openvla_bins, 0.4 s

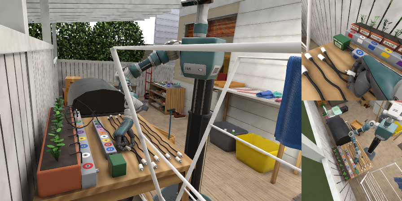R -104 224 821, 23 97 -4, -71 14 -69, 1, tips 18 35 106, 20 58 106, 6 43 66, -10 40 59, -21 40 53. Base. Camera 421, 6 -97 -25

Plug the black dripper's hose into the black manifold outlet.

128 94 122 133 119 140 0 128 128 128 128 127 128 128 129 127 128 129 127 128 129 127 128 128 128
